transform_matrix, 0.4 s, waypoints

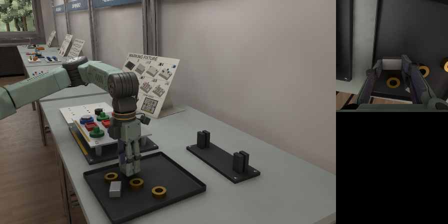R 558 -348 890, 0 0 -100, 5 -100 0, 45. Base. Camera 179 -1015 1305, 59 74 -31, 78 -63 0
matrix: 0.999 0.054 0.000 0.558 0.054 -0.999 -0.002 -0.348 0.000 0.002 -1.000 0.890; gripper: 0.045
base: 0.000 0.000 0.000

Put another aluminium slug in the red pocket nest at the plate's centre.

matrix: 0.999 0.054 0.001 0.560 0.054 -0.999 -0.003 -0.341 0.000 0.003 -1.000 0.959; gripper: 0.034
